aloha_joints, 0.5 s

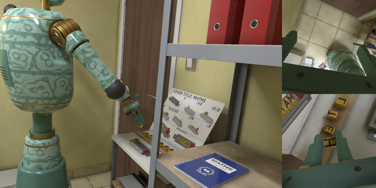R joints 33 35 -63 95 50 -123 -18, 433 -313 84, 29 -58 -76, -92 -39 -5, 23. L joints 33 119 -18 134 -94 73 12, 333 391 465, 43 -3 -90, -4 -100 2, 110. Torso joints 508. Base. Camera -382 -1202 481, 66 73 -19, 75 -66 7
[0.575, 2.071, -0.314, 2.332, -1.636, 1.269, 0.204, 1.00, 0.577, 0.615, -1.105, 1.651, 0.879, -2.144, -0.319, 0.21, 0.508, 0.000, 0.000, 0.000]

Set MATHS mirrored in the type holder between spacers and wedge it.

[0.575, 2.072, -0.313, 2.333, -1.636, 1.269, 0.205, 1.00, 0.313, 0.752, -0.852, 1.785, 1.028, -2.371, 0.193, 0.14, 0.508, 0.000, 0.000, 0.000]
